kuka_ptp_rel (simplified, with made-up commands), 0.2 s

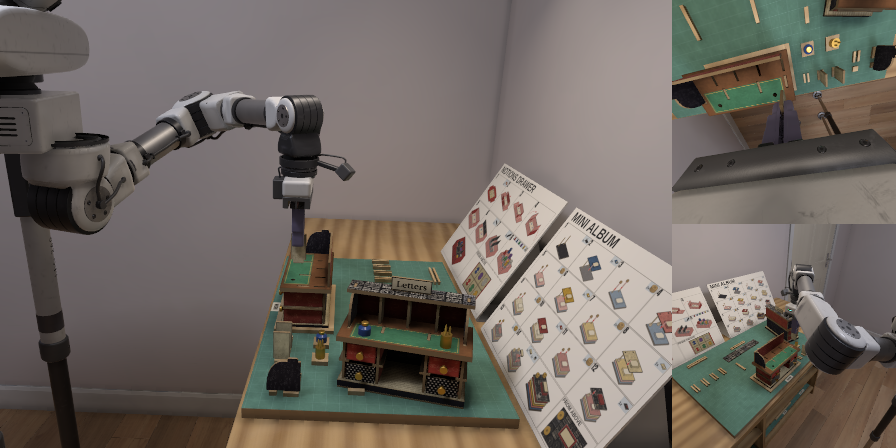R joints -62 108 75 122 68 94 -53, 623 -11 199, 0 2 -100, -16 -99 -2, 3. Torso joints 609. Base. Camera 544 -921 506, 15 94 -29, 99 -15 3

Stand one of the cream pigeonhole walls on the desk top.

PTP_REL {A1 -2.15, A2 0.50, A3 -0.39, A4 -4.55, A5 0.60, A6 2.94, A7 6.52}
GRIP(0.2)
